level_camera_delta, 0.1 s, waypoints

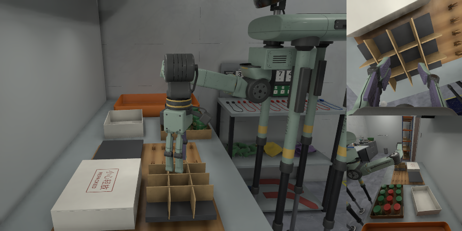R 13 314 606, 0 100 0, 34 0 94, 60. Base. Camera 440, 0 30 95, 100 1 0

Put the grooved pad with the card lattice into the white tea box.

R500500505500526500513 B500500500
